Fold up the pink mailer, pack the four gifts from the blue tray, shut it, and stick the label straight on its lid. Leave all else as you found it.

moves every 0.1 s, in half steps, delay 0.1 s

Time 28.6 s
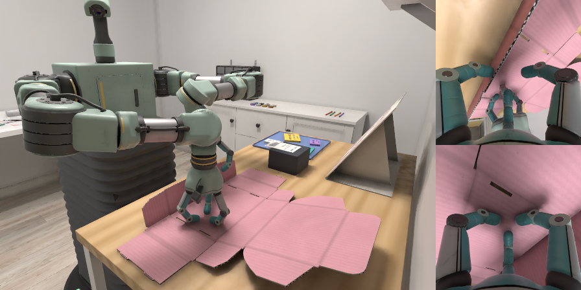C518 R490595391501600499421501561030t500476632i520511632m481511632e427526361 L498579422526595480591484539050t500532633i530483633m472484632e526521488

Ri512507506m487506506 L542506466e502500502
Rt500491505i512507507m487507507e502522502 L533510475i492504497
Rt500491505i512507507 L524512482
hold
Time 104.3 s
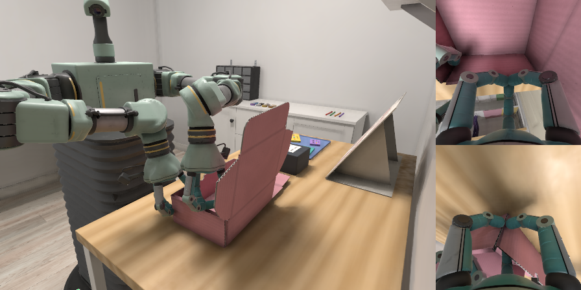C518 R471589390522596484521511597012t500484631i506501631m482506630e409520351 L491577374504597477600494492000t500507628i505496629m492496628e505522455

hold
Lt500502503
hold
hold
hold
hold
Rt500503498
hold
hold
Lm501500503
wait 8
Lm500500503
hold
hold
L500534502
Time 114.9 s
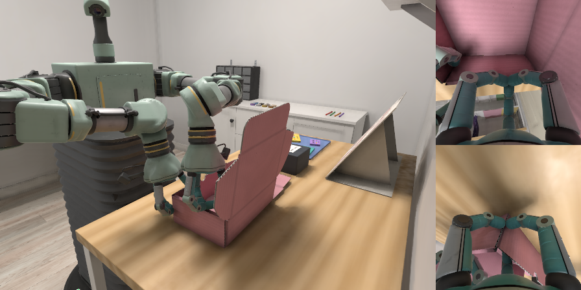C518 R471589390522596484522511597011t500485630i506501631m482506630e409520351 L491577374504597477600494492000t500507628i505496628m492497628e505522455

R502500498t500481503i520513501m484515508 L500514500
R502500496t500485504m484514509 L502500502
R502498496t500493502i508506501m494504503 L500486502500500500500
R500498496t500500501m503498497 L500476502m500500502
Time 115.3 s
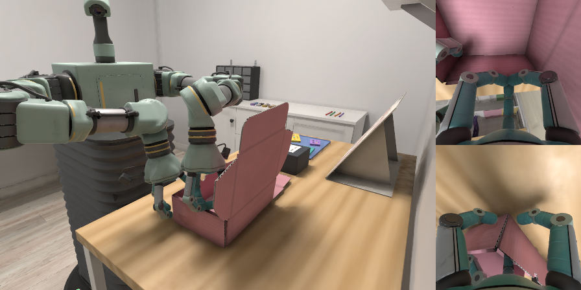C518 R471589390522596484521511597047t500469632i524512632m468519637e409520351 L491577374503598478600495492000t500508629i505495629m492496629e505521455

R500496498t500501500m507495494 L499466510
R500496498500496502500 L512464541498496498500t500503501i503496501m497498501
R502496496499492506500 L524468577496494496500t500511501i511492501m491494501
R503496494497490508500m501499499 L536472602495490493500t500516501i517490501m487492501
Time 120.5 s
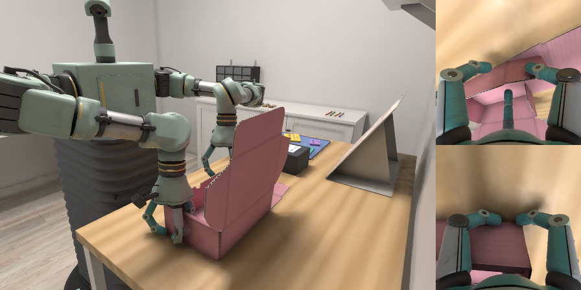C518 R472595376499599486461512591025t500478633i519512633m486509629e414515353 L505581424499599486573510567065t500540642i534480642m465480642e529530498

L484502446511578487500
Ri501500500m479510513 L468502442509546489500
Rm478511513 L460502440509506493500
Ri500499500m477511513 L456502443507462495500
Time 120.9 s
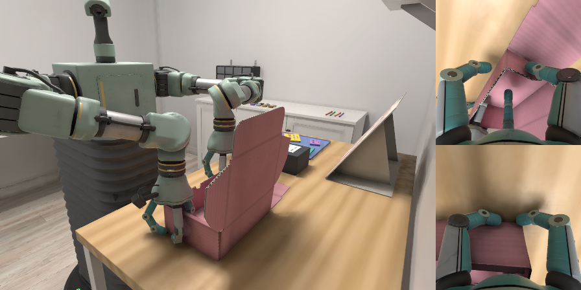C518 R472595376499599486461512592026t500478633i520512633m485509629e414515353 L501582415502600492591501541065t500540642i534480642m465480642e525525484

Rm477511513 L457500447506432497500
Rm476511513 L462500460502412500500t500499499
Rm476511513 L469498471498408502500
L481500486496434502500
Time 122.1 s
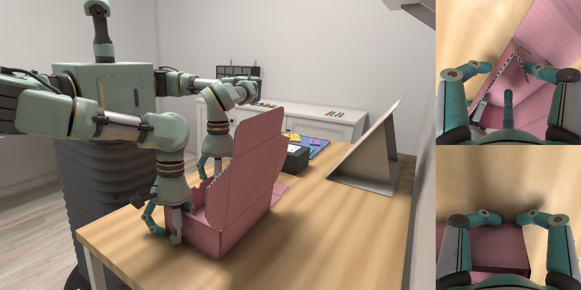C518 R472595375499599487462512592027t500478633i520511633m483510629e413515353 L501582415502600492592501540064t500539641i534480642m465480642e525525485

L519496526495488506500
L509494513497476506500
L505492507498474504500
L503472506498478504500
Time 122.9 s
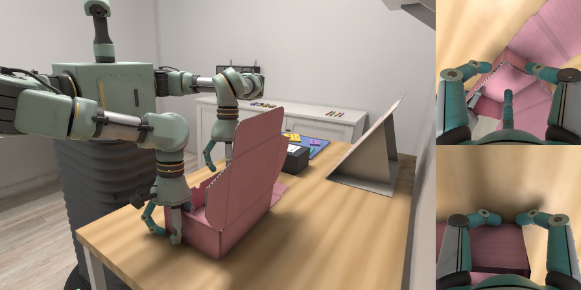C518 R472595375499599487462512592027t500478633i520511633m483510629e413515353 L504571419499599487582508556062t500539641i533480641m466480641e528521492

L556496542497484514500t500495494i496503494m504502494
L577522556494482517500i497502495m504502495
L582528561494484517500
L582530563494484517500t500499499
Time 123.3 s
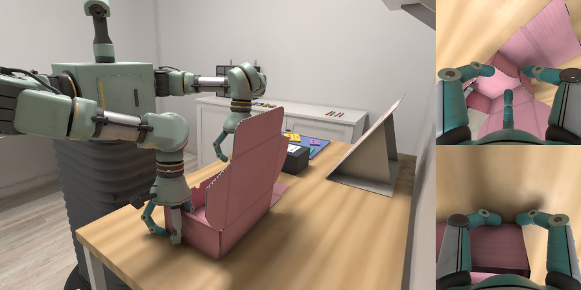C518 R472595375499599487462512592027t500478633i520511633m483510629e413515353 L513572427493599485576515563051t500534635i529484634m471483634e530523502

L580530561494482517500t500498498
L577536556494480515500t500497500i497501499m502502499
L571542552497480512500t500495500i492505496m508505496
L567546549497480510500t500500499i500500499m500500499
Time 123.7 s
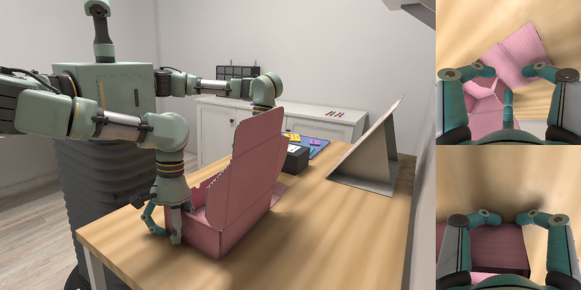C518 R472595375499599487462512592027t500478633i520511633m483510629e413515353 L527578437485597480566525570047t500532634i527484633m473485633e532529517

L562546545499480508500t500501498i502499501
L543532531499486506500
Rm474511513
L504502502500498500500i501499500
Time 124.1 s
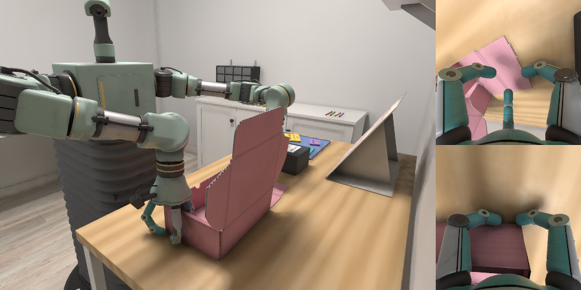C518 R472595375499599487462512592027t500478633i520511633m483510629e413515353 L537585445482596477557529577047t500532633i527485633m473484632e531535526

hold
hold
L498520496
L497542492
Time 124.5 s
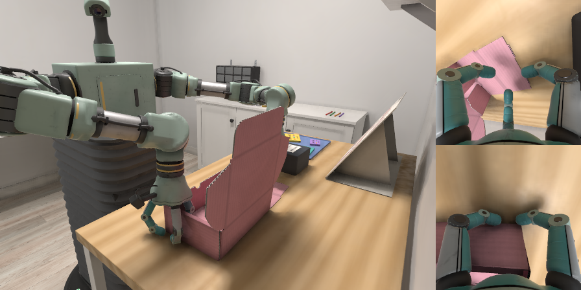C518 R472595375499599487462512592027t500478633i520511633m483510629e413515353 L537586445483596477557529577048t500532633i527484633m473484632e531535526

L493550489
L491540487
L491522487
L490510485
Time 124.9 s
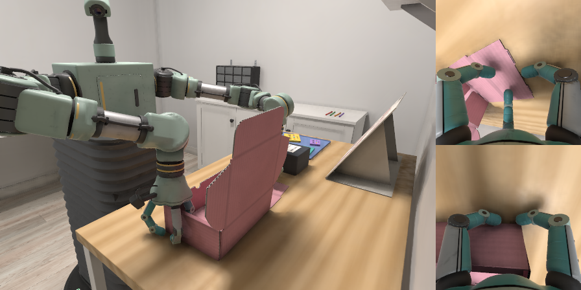C518 R472595375499599487462512592027t500478633i520511633m483510629e413515353 L536593443482596477557529577048t500532633i528484633m473484632e531539525

L488502485
L486502484
L489502489t500499500
hold
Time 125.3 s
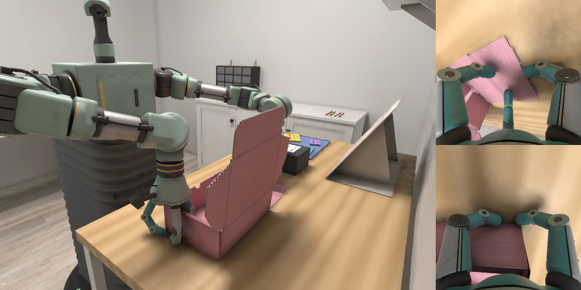C518 R472595376499599487462512592027t500478633i520511633m483510629e413515353 L535593441483596477557528577050t500535633i528484633m473484632e531539523

L495498493t500496500
L495492493
Rm474512513 L495486493t500495500
L495480493498500502500t500494499
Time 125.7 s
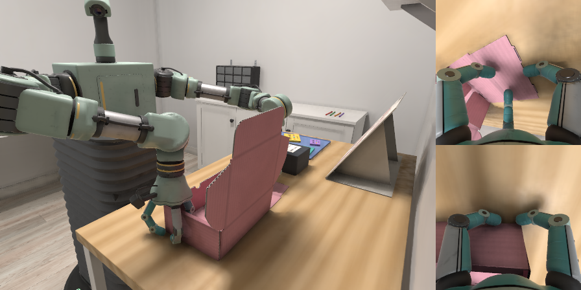C518 R472595376499599487462512592027t500478633i520511633m483510629e413515353 L535592441483596477557528577050t500536634i528484633m473484632e531539522

Rm474513513 L493472493496500504500t500493498
L491468493493500505500t500492497
Rm473513513 L491474493493502505500
Lt500491497
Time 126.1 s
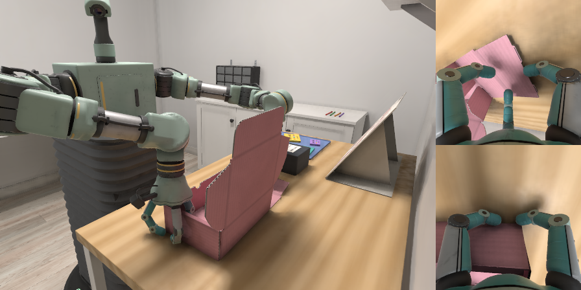C518 R472595375499599487462512592027t500478633i520511633m483510629e413515353 L534588441482595475556531577050t500535634i528484633m473484632e531538523

Lt500491497
L493498493
hold
L491496491t500491498
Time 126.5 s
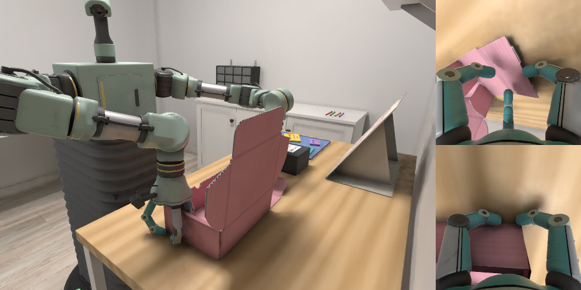C518 R472595375499599487462512592027t500478633i520511633m483510629e413515353 L534588441481595474556532576049t500534633i528484633m473484632e531537524

L487484487
L482468480
L475456469t500491498
Rm472513513 L470454463
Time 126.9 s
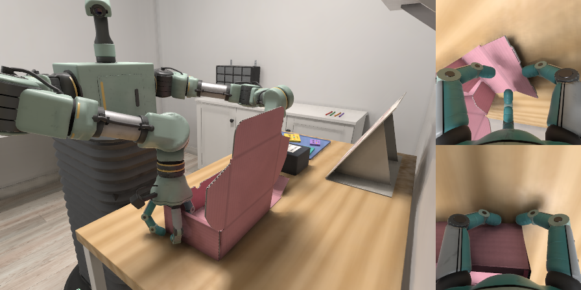C518 R472595375499599487462512592027t500478633i520511633m483510629e413515353 L533583439481595474556532576049t500533633i528484633m473484632e531535522

L464460458t500491499
Rm472513512 L464470456
L468480460t500497502
L475488469t500501503
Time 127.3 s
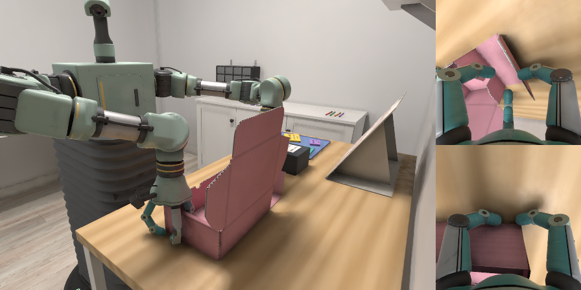C518 R472595375499599487462512592027t500478633i520511633m482510629e413515353 L528577432481595474557532576043t500524631i528484633m473484632e532532516

L494498495t500503503
L514510520t500504502
L528522539t500504502
Rm474512513 L532532544t500505502
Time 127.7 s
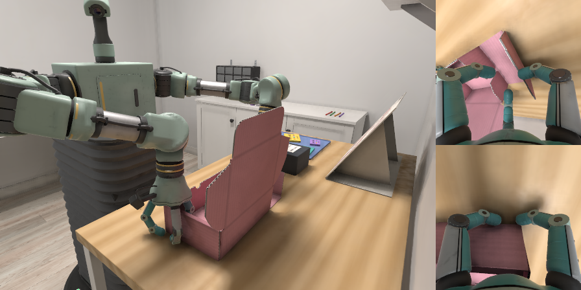C518 R471595375499599487462512592028t500478633i520511633m482510629e413515353 L529577434481595474557532576045t500527633i528484633m473484632e532532518

L532542542
L528548537t500504501
Rm474512513 L529556527498500504500
L528560517493500505500t500502500
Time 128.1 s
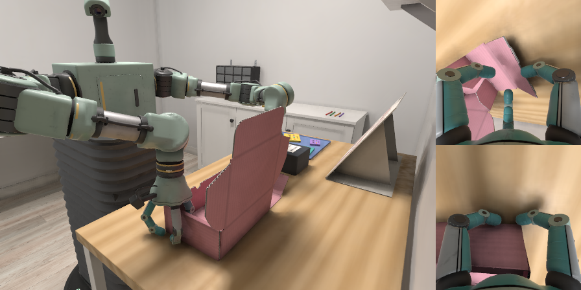C518 R472595375499599487462512592028t500478633i520511633m482510629e413515353 L535585441480594474556533576048t500532634i528484633m473484632e531536524

Rm475512513 L521548506491500505500t500500499
L508526499491500505500
L493508487493498505500t500499499
L482500478
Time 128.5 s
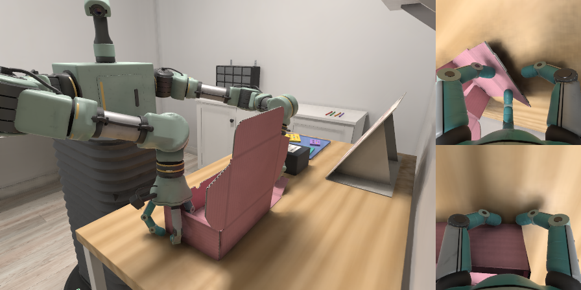C518 R472595375499599487462512592027t500478633i520511633m483510629e413515353 L537592441477592469555539574048t500532633i528484633m473484632e530541526

L473496471496500504500
L469490473t500502502i502499503m497499504
Rm475511513 L472488483494508499500
L477488494490512499500t500503503i504498505m496498505
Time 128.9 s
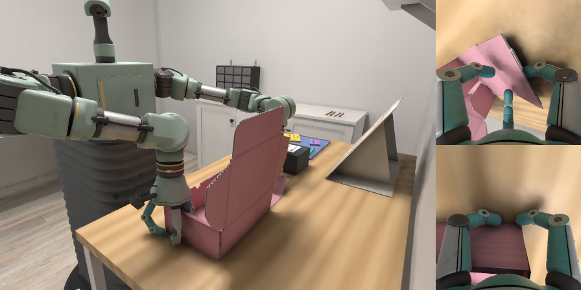C518 R472595375499599487462512592027t500478633i520511633m483510629e413515353 L533591437475591467554541573050t500533634i529483634m471484634e530542524

Rm476511513 L480488500488518499500t500504504m497498504
L482488502486518499500t500502502i503499503
L482486502486520499500t500504505i503498504m497498504
L482488502486518499500t500502503i502499503m498499503
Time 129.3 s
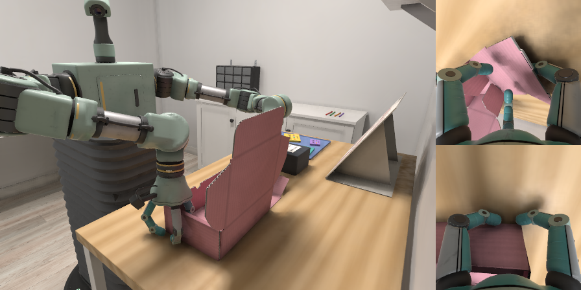C518 R472595375499599487462512592027t500478633i520511633m483510629e413515353 L529588436472588462563546562060t500537639i533481639m467481639e530543527

L482488502486518499500t500504506i504498506m496498506
L482488502486518499500t500503503i501499503m499499503
L484490500488516499500t500505505i504498505m496498505
L484492498488512501500t500503502i501499502m499499502
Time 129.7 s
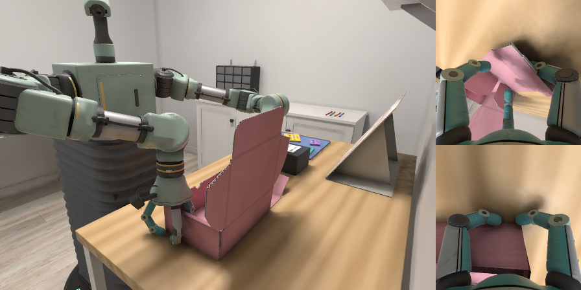C518 R472595375499599487462512592027t500478633i520511633m483510629e413515353 L526587437469586459569550552067t500541644i536479644m464479644e529544529

Rm476511513 L486492497488508501500t500505502i504498502m496498502
L488492497488508501500t500504501i503498501
L488494499488508501500t500506501i505497501m495497501
L486496497490508503500i503498500m497498500
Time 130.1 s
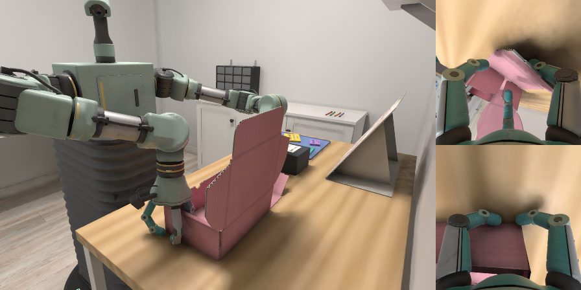C518 R472595375499599487462512592027t500478633i520511633m483510629e413515353 L523585436466582454572554543079t500548647i541476647m459477647e529545531

L486494497488508503500t500506500i504498500m496497500
L486494497488508503500t500504500i504498500m496498500
L488494497488508501500t500505500i504498500m496498500
Rm477511513 L488494497490508501500t500505500i504497500m496498500
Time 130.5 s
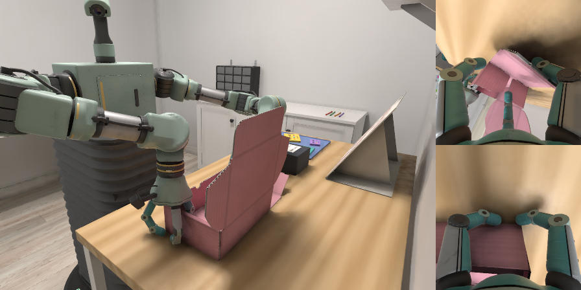C518 R472595375499599487462512592027t500478633i520511633m483510629e413515353 L521584436463578450574558536090t500554647i545474647m455474647e528547533

L486494497488508501500t500505500i504498500m496498500
L486496497490508501500
L487498493492506501500
L487502487
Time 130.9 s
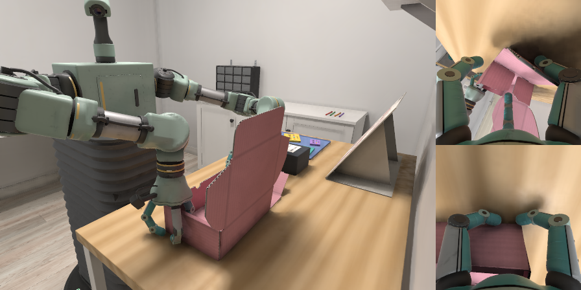C518 R472595375499599487462512592027t500478633i520511633m483510629e413515353 L519583435461575447575560529098t500558647i549472647m451472647e527549534

L486502482
L488504483
L486504482t500499500
L486504482
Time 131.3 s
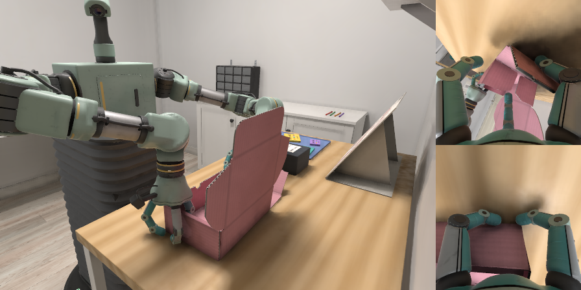C518 R472595376499599487462512592027t500478633i520511633m483510629e413515353 L517583433461575446575560528098t500559646i549472647m451472647e527549533

Lt500498500
Ri499500499 Lt500497500
hold
Lt500495501
Rm476511513
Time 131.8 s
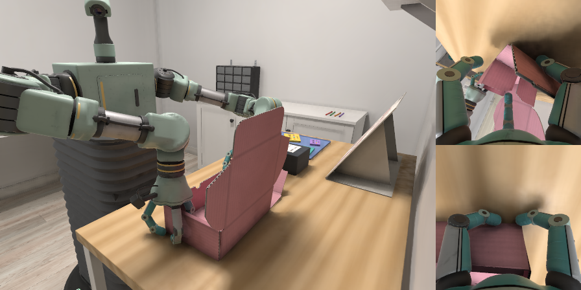C518 R472595376499599487462512592026t500478633i519511632m484509629e413515353 L517583432462575447575559529099t500560646i549472647m451472647e528549532

Lt500494501
L493498493495504506500t500493501
Rm475511513 L495490493491504507500
L494484495489504507500t500492501
L498478498489504507500
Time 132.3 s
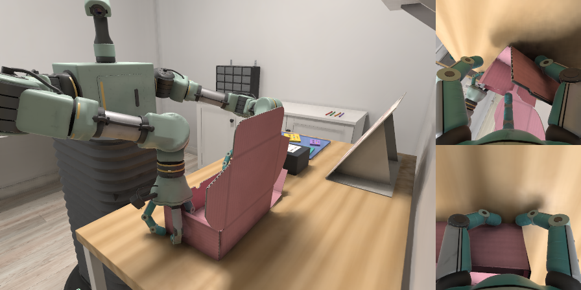C518 R472595376499599487462512592026t500478633i519511632m483510629e413515353 L517583432460573445574561527098t500558646i549472647m451472647e527550532

Rm475512513 L494472497487504507500
L492466495485504508500t500494500
L491458493483504510500t500494500
L491456491481504512500
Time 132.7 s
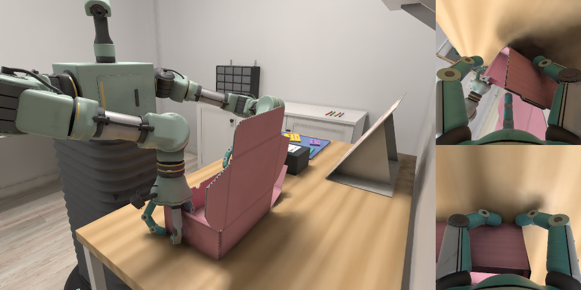C518 R472595376499599487462512592026t500478633i519511632m483510629e413515353 L516578432456567441573566521096t500556647i549472647m451472647e527550534

L489452489481504512500
L486454484479502512500
L482454480476502514500t500497500
L478460476474502513500t500498500
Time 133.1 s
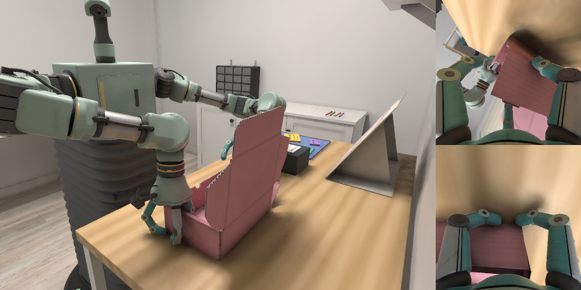C518 R472595376499599487462512592026t500478633i519511632m483510629e413515353 L514569430451556434568572511095t500554647i549472647m451472647e526552535

L484474482483502510500t500499500
hold
L496496496t500501500
hold
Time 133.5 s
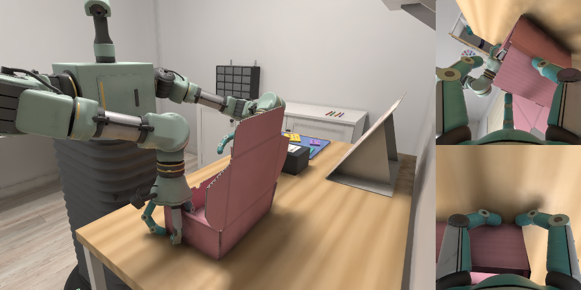C518 R472595376499599487462512592026t500478633i519511632m483510629e413515353 L512565427447547429564577503096t500555647i549472647m451472647e525555534

Rm475512513
L498498498498500502500
L496496498489500509500t500501500
L494496497478500516500
L492496495472500519500
